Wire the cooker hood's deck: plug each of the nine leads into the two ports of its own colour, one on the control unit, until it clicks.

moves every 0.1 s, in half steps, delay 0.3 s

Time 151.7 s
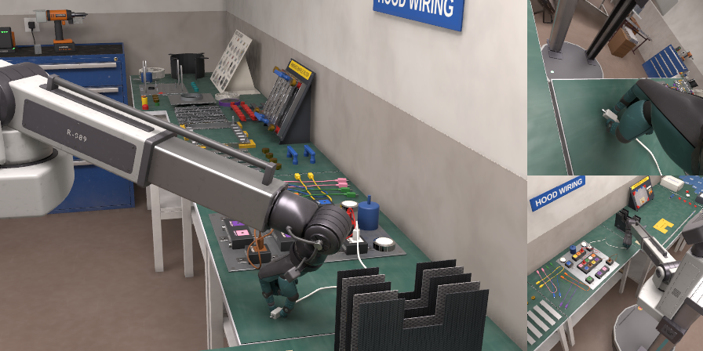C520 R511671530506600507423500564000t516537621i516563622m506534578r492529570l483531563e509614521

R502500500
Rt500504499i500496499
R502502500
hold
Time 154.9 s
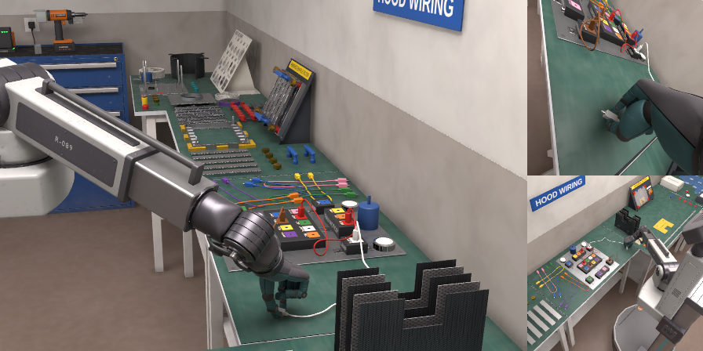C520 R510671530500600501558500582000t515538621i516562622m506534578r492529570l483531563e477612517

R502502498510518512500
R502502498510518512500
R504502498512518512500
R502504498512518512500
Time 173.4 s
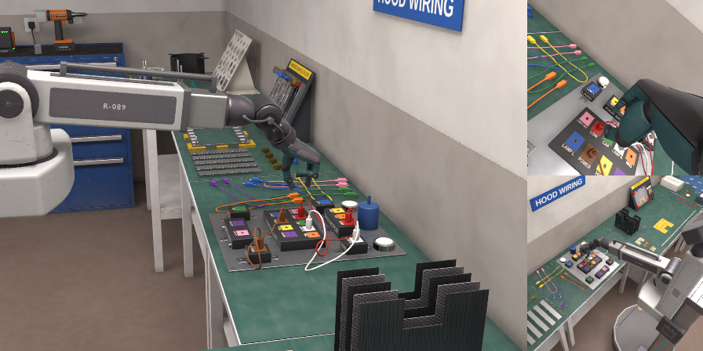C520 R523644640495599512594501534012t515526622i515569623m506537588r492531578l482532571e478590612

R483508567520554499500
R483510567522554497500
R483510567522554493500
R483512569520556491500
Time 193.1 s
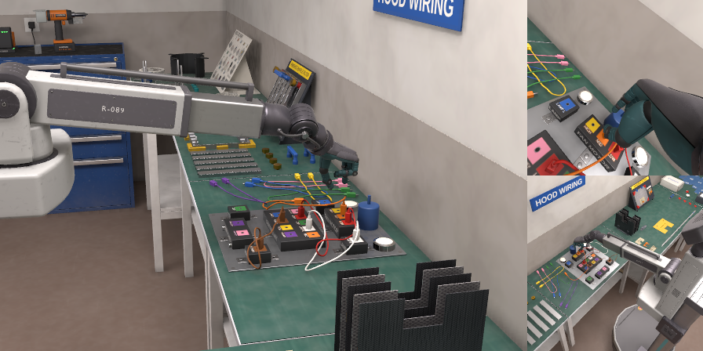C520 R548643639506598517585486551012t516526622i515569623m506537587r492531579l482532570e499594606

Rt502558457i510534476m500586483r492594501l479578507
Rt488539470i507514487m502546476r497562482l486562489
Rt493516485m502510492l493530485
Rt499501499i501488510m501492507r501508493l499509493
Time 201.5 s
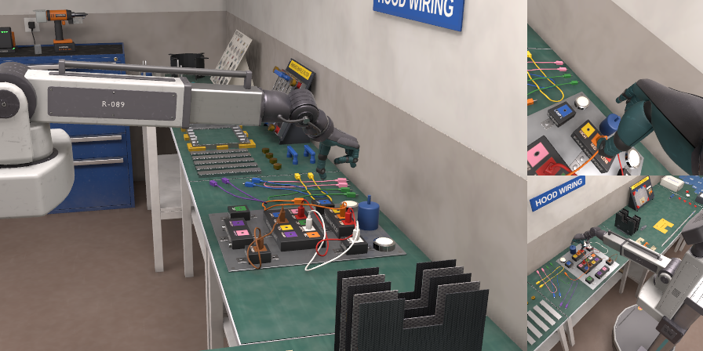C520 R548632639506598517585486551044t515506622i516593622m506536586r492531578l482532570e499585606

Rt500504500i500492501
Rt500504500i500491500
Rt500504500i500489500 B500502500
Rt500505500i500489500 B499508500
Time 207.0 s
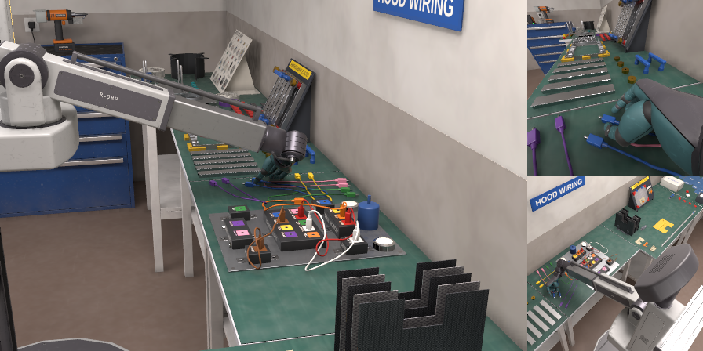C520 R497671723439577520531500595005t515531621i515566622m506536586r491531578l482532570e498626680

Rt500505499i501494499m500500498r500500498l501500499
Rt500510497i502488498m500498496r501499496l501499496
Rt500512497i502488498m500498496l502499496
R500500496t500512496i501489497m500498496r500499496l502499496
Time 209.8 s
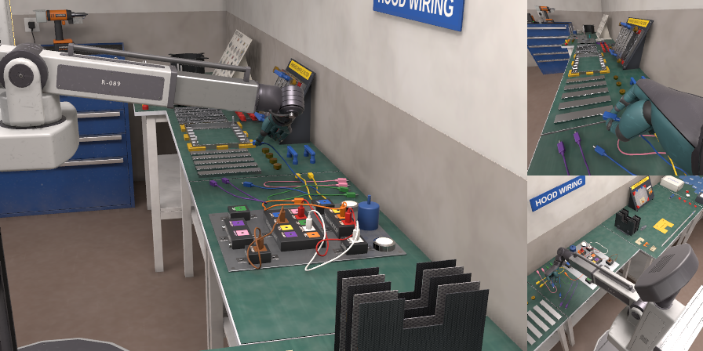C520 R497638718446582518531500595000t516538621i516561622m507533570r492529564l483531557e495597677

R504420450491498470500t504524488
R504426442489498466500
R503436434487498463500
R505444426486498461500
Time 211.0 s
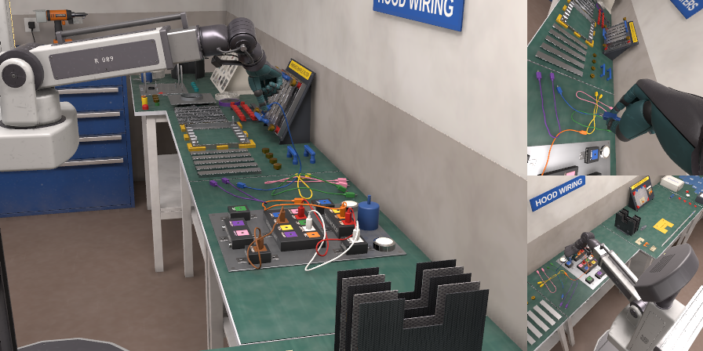C520 R503606674528596493526500597000t516539621i516561622m507533570r492529564l483531557e460560649

R538564440491498466500
R536568445491500470500
R530574449491500472500
R522580451493498472500
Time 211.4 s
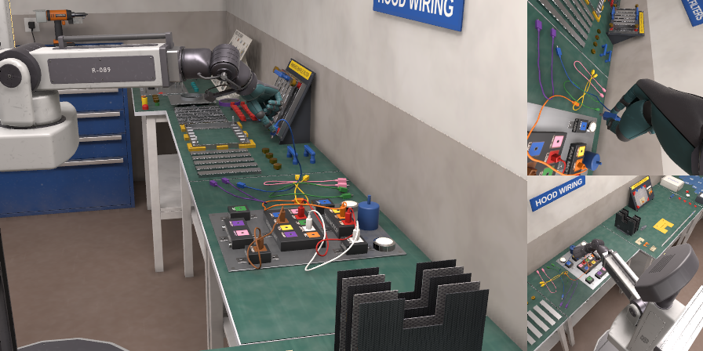C520 R509617659554583487524500597000t516539621i516561622m507533570r492529564l483531557e453574640

R510586456495498474500t505524488i504475491
R500588460495500478500
R489582466495500486500
R481572473
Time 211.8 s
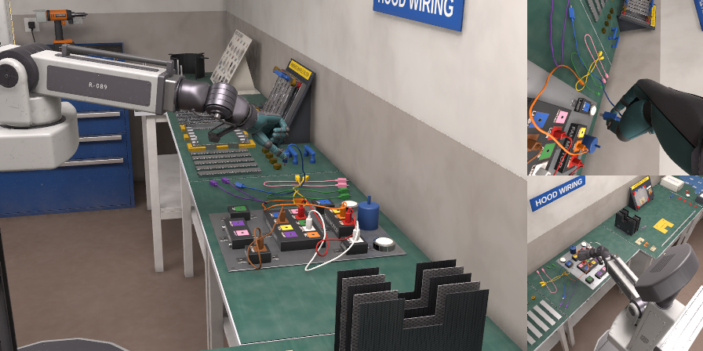C520 R514631649569571484523500597000t516539621i516561622m507533570r492529564l483531557e452587634

R481558481
R483546487
R482532493t505521490i501478492
R480520497t504514494i499486496r500500498
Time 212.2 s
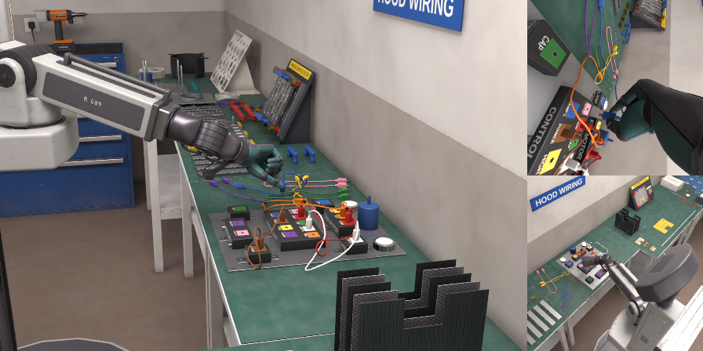C520 R511649642575564482523500597000t516539621i519561622m507533570r492529564l483531557e446606628

R488508498t504511496i500490497
hold
Rt501512495
hold
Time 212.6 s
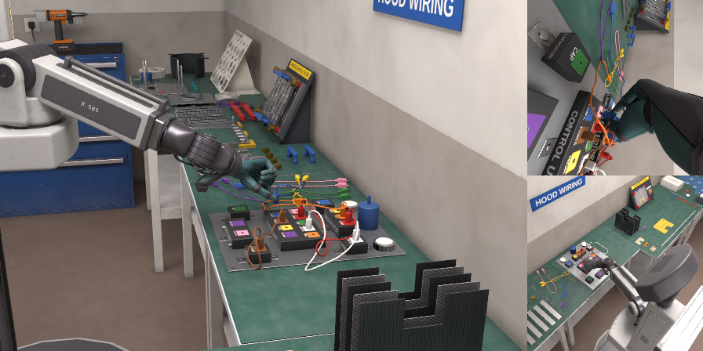C520 R507654641575564482523500597000t519538621i516561622m507533570r492528564l483531556e443609628

hold
Rt500511496i501492498
Rt500510496
Rt499509496i501493498
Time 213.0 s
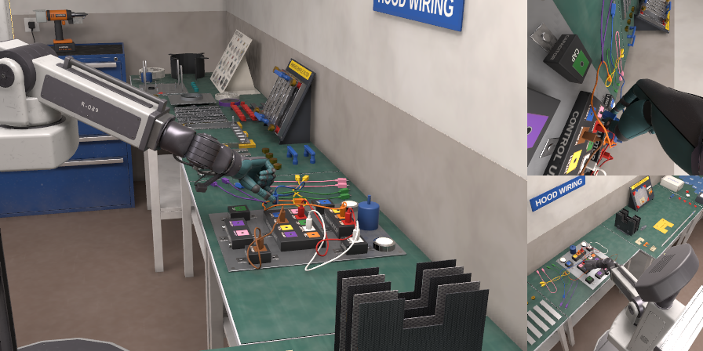C520 R507654641574565482523500597000t519538621i516561622m507533570r492528564l483531556e443609628

Rt499508497
Ri501494499r500501499
Rm500500501l501500501
R502502500498500500500t500508497l501500502
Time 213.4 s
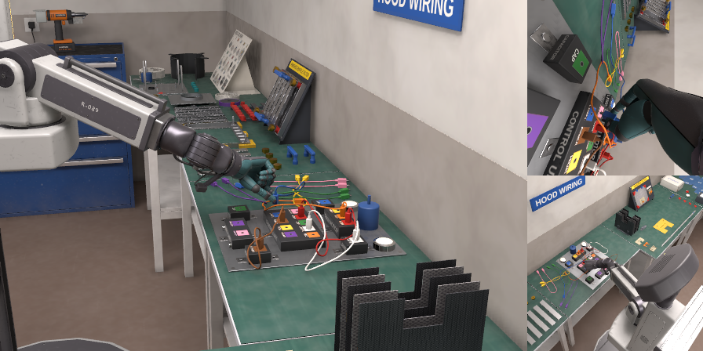C520 R507654641574565482523500597000t518538621i516561622m507533570r492528564l483531556e443609628

R506512496494500500500
R510520494488500502500m500500501r499500500
R510520496
R506516502t499507498i501493498m500500501
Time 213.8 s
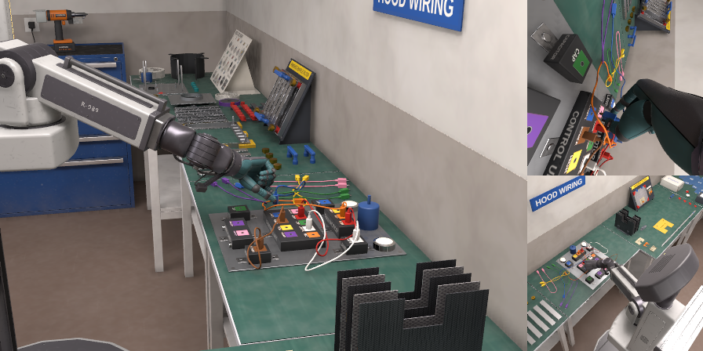C520 R507654641574564482523501597000t517537621i516561622m507533571r492529564l483531557e443609628

R506512504
R508508504
R508506504
R506506504
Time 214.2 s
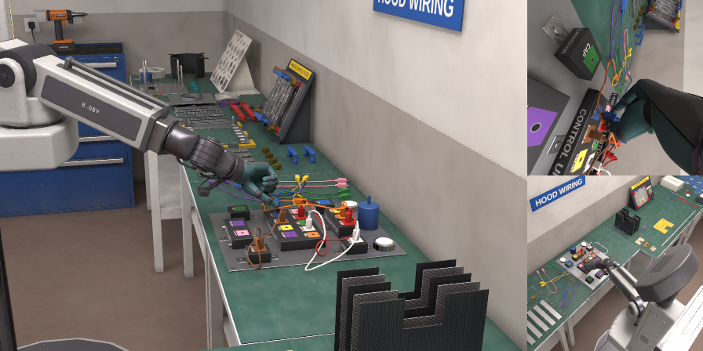C520 R509658641574564479523506597000t516537621i516561622m507533572r492529565l483531557e445612629

R502506502
R500504498
R498502496
R498504496
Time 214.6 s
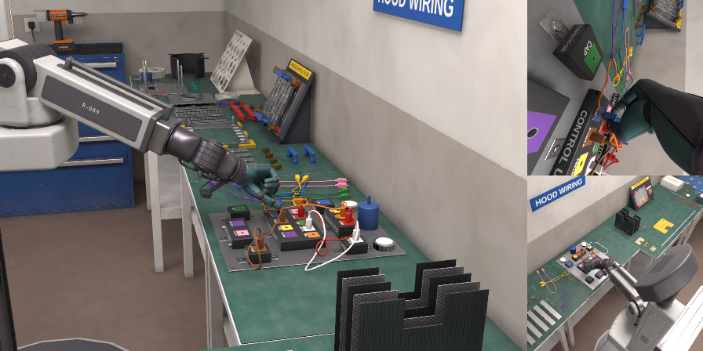C520 R510659641574564479523506597000t515537622i516561622m507533572r492529565l483531557e446613629

hold
R500504500t501508497i501492498l501500502
R502504502t501510497i501490498r500500498l500500501
Rt502511496i502488497m500500499
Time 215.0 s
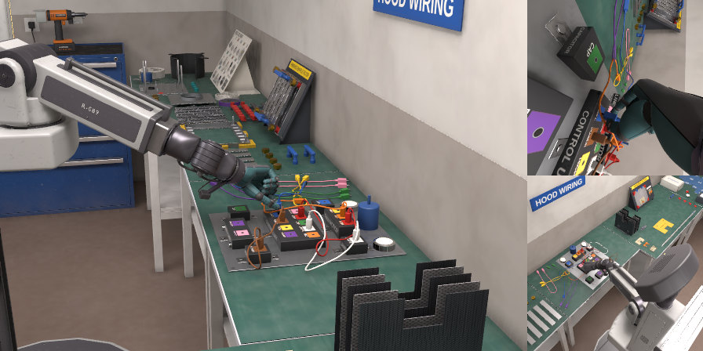C520 R509660641574564479523506597000t515537622i516561622m507533572r492529565l483531557e446613629

Rt502513495i502486496l501500500
Rt502514495i502484496m500500498
Rt503516493i503483495l501500500
hold
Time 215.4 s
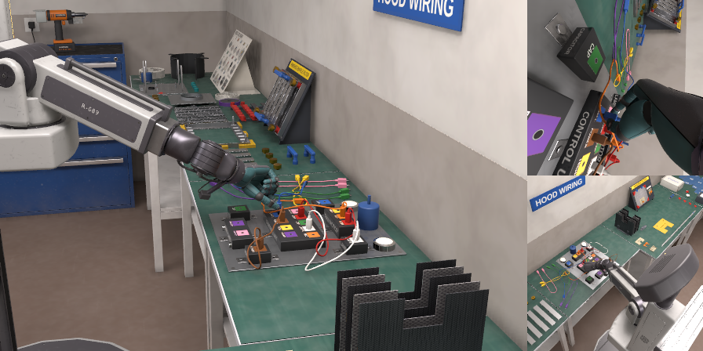C520 R509660641574564479523506597000t515538621i516561622m507533571r492529565l483531558e446613629

Ri503483495
R504502500500500510500t502515494
R508500500503500524500i502484495
R510498498505500534500
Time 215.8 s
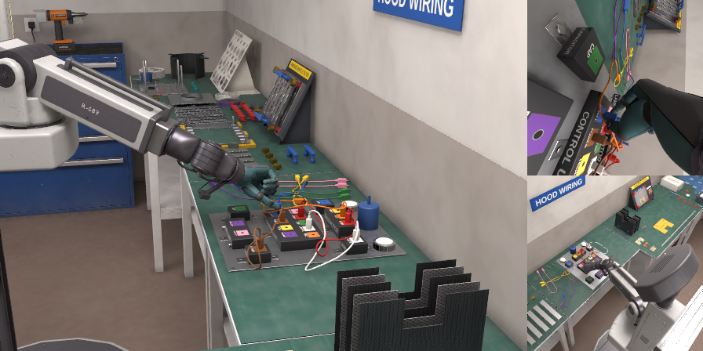C520 R509660641574564479523506597000t515539621i516561622m507533570r492529564l483531557e446613629

R508498498508500540500t502512496i502487497l501500500
R504498496508500540500t502510496i502489497
R504498496508500540500t502508497i502490498
R506498496508500540500t502510496i501489497
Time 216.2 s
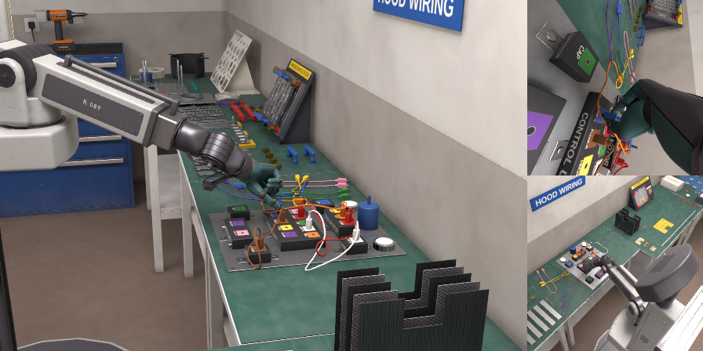C520 R510660641561577481522507597000t514539621i516561622m507533570r492529564l483531557e451609628

R508498498506500540500t502512496i501488497
R510498500506500540500t502508497i501492498
R510500500508500540500t501506498i501493499m500500502l501500502
R508500500507500538500m500500503r499501501l501500503
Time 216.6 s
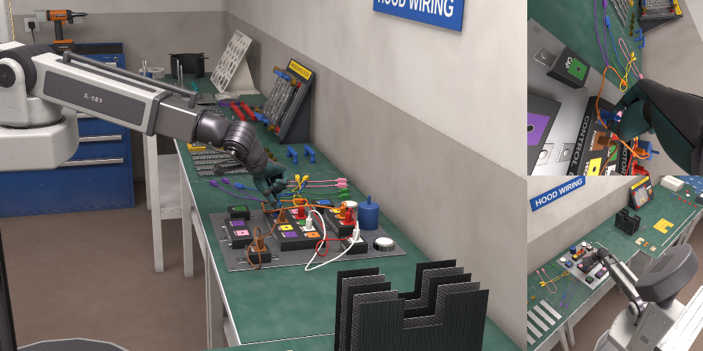C520 R510660641533593486519508598000t514538622i516561622m507533570r492529564l483531557e467603625

R506500498505500536500m500500504
R504502498503500522500r500500501l501500503
R502502500500500500500
R498502500500500490500t502508497i501493498
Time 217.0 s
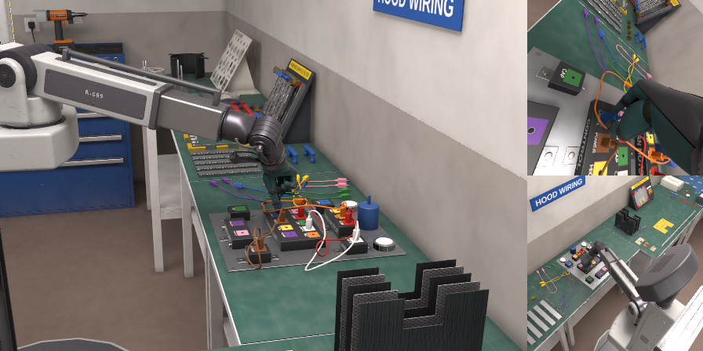C520 R510660641505599490517509598000t514537622i516561622m507533573r492529566l483531558e482602623

Rt502509497i501491498
Rt502508497i501493498m500500499r499500497l500501500
Rt502507498r499500498l500501501
Rm500501500
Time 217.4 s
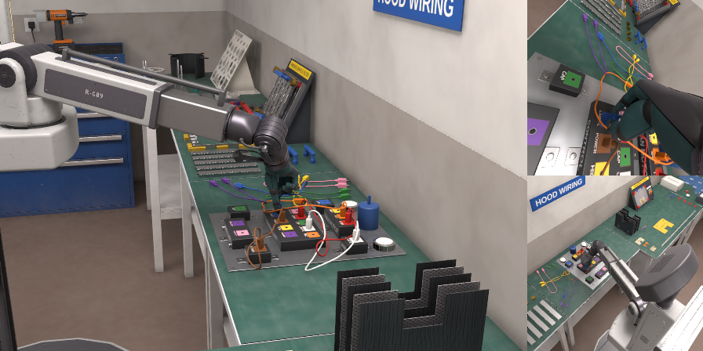C520 R510660641507599490517508598000t514537622i516561622m507533574r492529567l483530560e481602622

Ri501493499m500500501r500501500l501500502
hold
R502502502t502511496i502489497r500500499l501500501
R504504502t502515494i502485496m500500498r500500497l501500499
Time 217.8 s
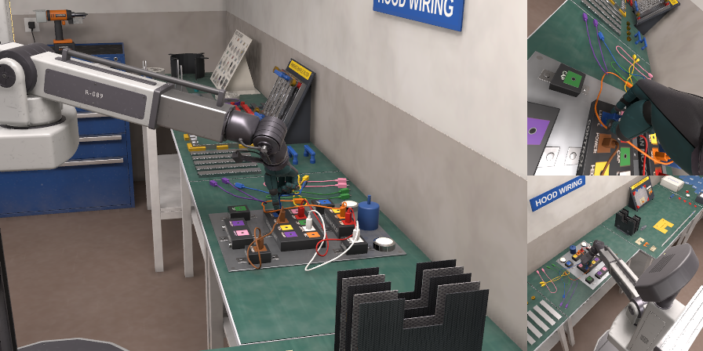C520 R510660641507599490517508598000t514537622i516561622m507533574r492529566l482531559e481602622

R504508500t503518493i503482495m500500497r500499496l501500498
R500510500t503520492i503480494m500500497
R500510498t504522490i504478492m500500498l501500499
R502510498t504525488i504476491m500500498
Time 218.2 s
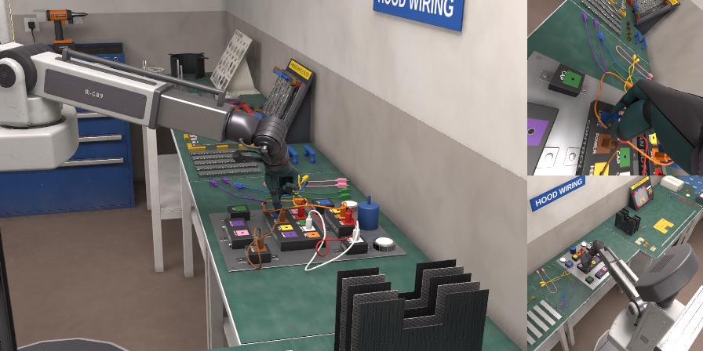C520 R510660641507599490517508598000t514538622i516560622m507533573r492529566l483531559e482602623

R504510498
hold
hold
R502508498
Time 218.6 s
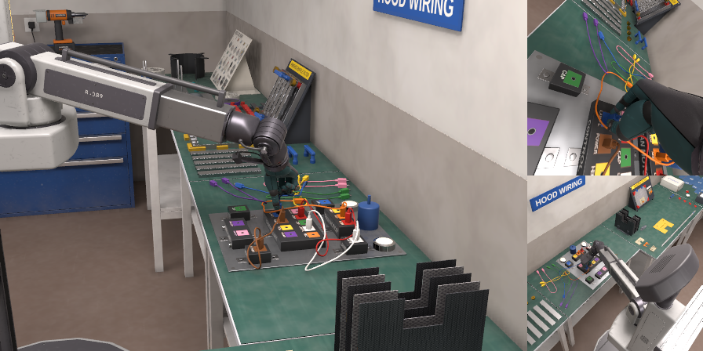C520 R510661641507599490517508598000t513538622i518559622m507533570r492529564l483531557e482603623

hold
Rt507532483i504468485
R504510502t508534481i505466483
R504512502
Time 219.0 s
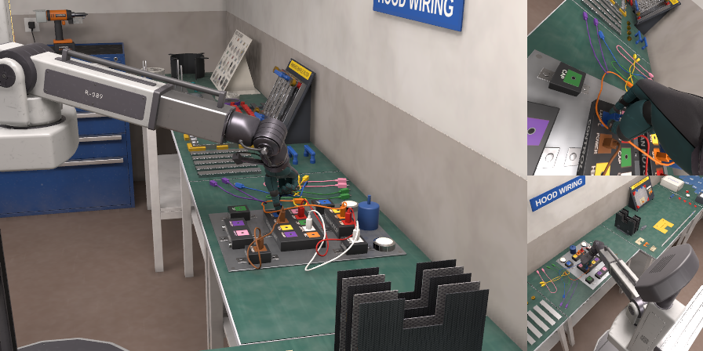C520 R510661641507599490517508598000t512538621i518559622m507533570r492529564l483531557e482603622

R502514502t509535480i506466483
R502516500
R502514498
R504514498
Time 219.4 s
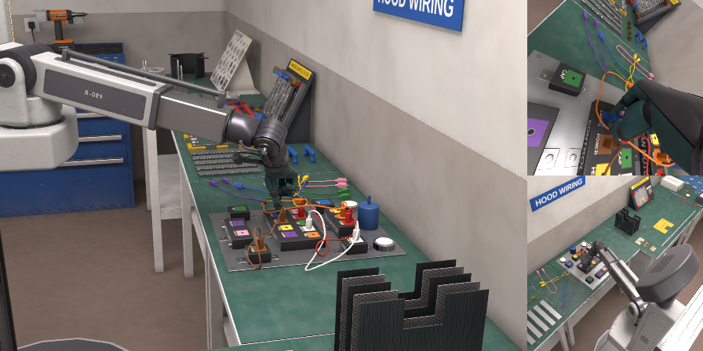C520 R510661641507599490517508598000t511538622i517558621m507533570r492529564l483531557e482603623

R506514498
hold
hold
hold
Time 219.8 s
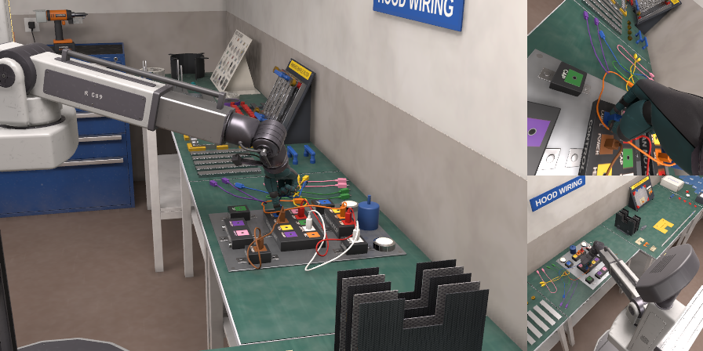C520 R510662641507599490517508598000t511538622i517558622m507533570r492529564l483531557e482604623

hold
R504510500t508532483i505470486m500500501r499500500l500500501
R502506500t506516493i502485495m500501507r499500503l500500505
R502504500t505496499i499504501m500503514r499501509l500501511
R500502500t504489500i498511501m500503511r500501507l500501508
R500500500t504488500i498512501m499503509r500501504
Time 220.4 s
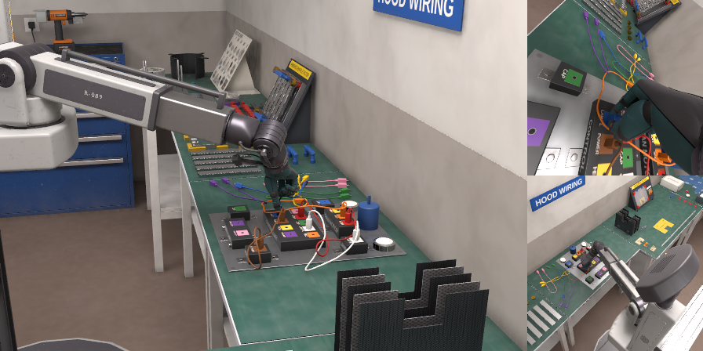C520 R510662641507599490517508598000t511538622i517558622m507533570r492529564l483531557e482604623

R500496500t503490501m499503508r500501503l500501502
R502492500t501495500i500502500m499502508r500501503l500501502
R502486500m500502506r500501503l500501502
R502474500t500499500r500501503l500501502
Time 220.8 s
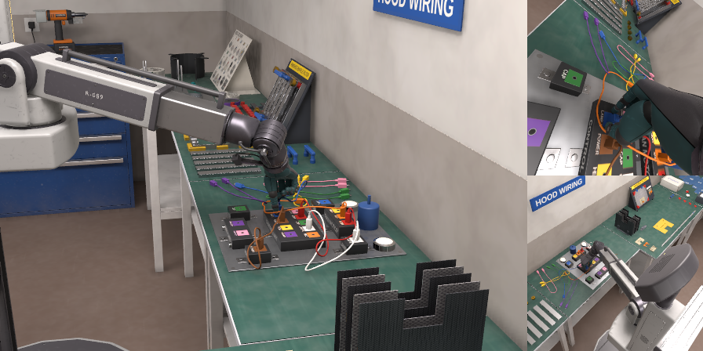C520 R510661641507599490517508598010t515527622i515569623m506536584r492530573l482531566e481603623

R500466500l501501503
R500464500t500501500m500499498
R502470500m500499497
R502484500m500499497l500500501
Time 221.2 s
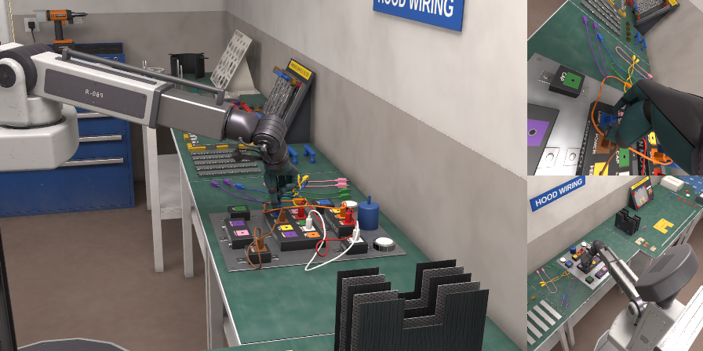C520 R510658641507599490517508598014t516524622i515569623m506538590r492531577l482532568e481600623

R502496500m500499498
hold
hold
hold
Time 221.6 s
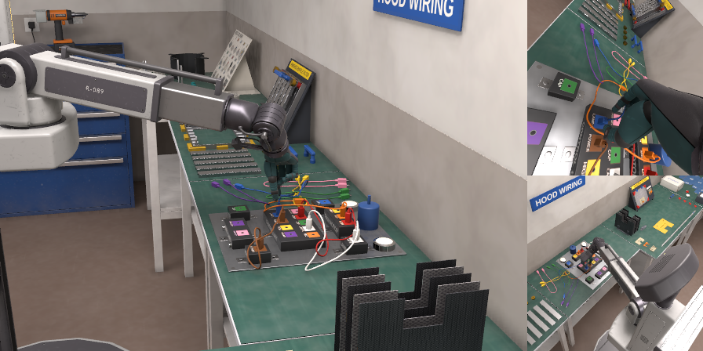C520 R510652641507599490517509598013t516525622i515569623m506537588r492532578l482533570e481595623

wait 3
R504484508500504500500
R511468518500512502500
R517468527502528508500
R521476535506544512500
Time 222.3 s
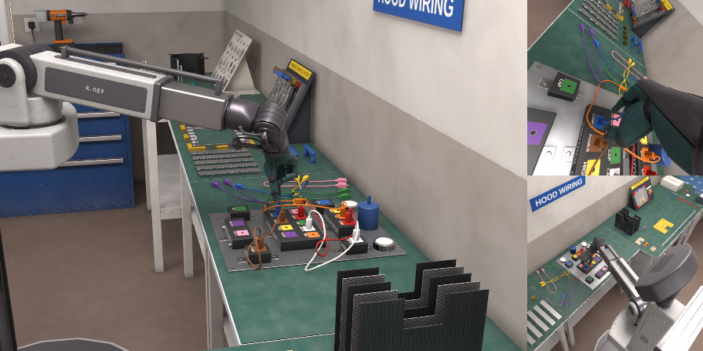C520 R510652641507599490517508598013t516525622i515569623m506536587r492532578l482532570e481594623

R524484539508552512500
R524490541508556512500
R526492545508556510500
R528494545510554510500
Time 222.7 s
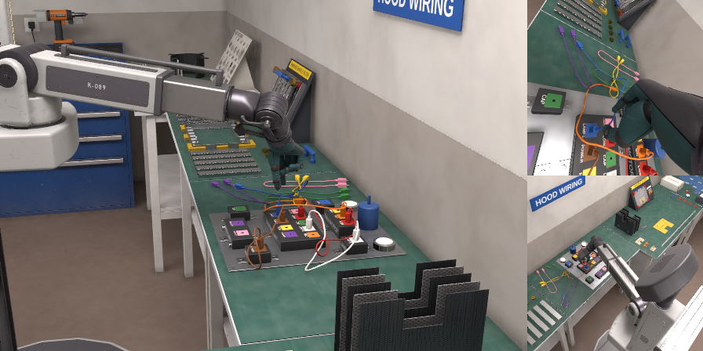C520 R513646647500600491536508593013t516525622i515569623m506536587r492532578l482532570e482590628

R528496547512554508500
R528496547512554508500
R526498549514554505500
R526500549514554503500
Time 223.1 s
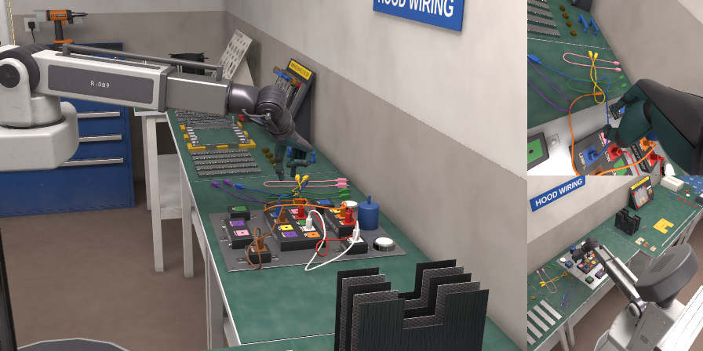C520 R518644658489599502573507568013t516525622i515569623m506536587r492532578l482532570e481589638

R526502551514554503500
R526502551514554501500
R526502551516554499500
R526504551516556499500
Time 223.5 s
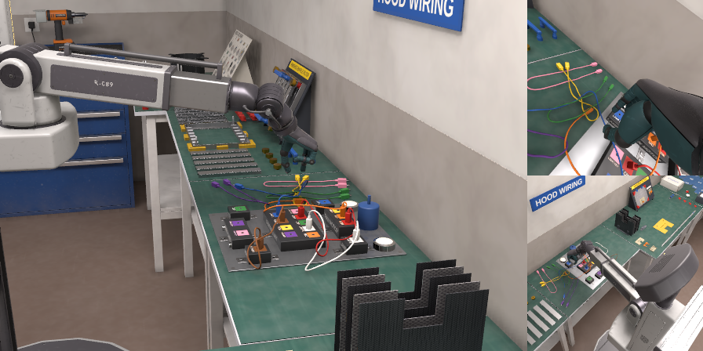C520 R523643667488598514592506539013t516525622i515569623m506536587r492532578l482532570e480590646

R526506551516556497500
R526506553514554495500
R524506553514554495500
R524508553514556493500
